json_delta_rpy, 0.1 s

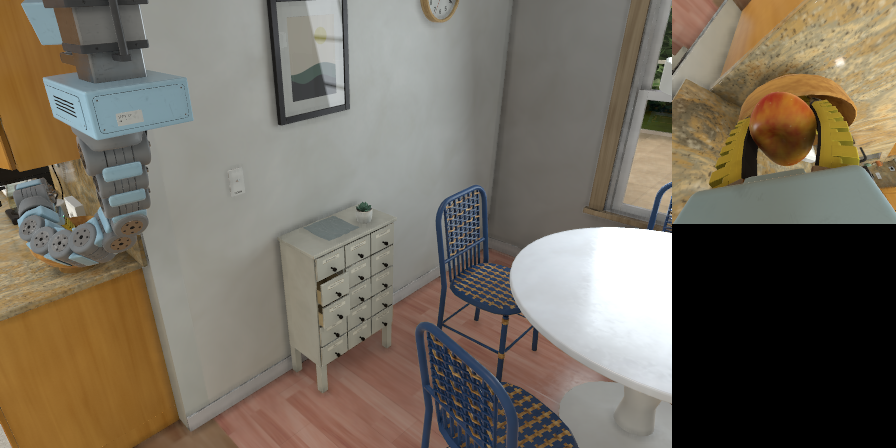R 738 73 1108, 44 -18 -88, 36 93 -1, 67. Base. Camera -1091 348 1857, 68 -59 -43, -67 -74 -4

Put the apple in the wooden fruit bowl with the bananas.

{"arm": {"position": {"x": 5.6, "y": -2.3, "z": 0.5}, "rotation": {"roll": -0.1, "pitch": -0.3, "yaw": -0.6}, "grip": 0.62}}
